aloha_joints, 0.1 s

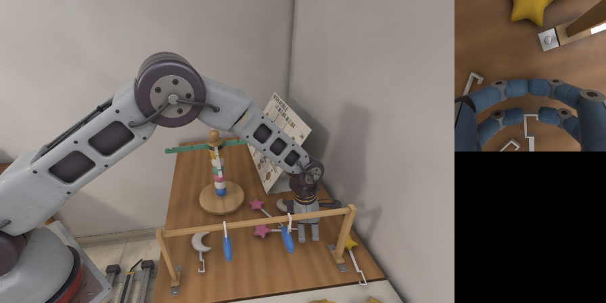R joints 34 56 82 -7 35 124, 852 -403 775, 8 -13 -99, -89 -45 -1, 0, tips 19 -9 130, 18 4 131, -18 16 130, -18 -15 131. Torso joints 387. Base. Camera 364 -535 1382, 63 56 -53, 63 -78 -8
[0.598, 0.971, 1.429, -0.115, 0.604, 2.169, 0.00, 0.019, -0.009, 0.130, 0.018, 0.004, 0.131, -0.018, 0.016, 0.130, -0.018, -0.015, 0.131, 0.387, 0.000, 0.000, 0.000]

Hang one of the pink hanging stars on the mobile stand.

[0.582, 0.872, 1.517, -0.174, 0.574, 2.232, 0.00, 0.019, -0.008, 0.130, 0.018, 0.003, 0.130, -0.018, 0.015, 0.130, -0.018, -0.014, 0.130, 0.387, 0.000, 0.000, 0.000]
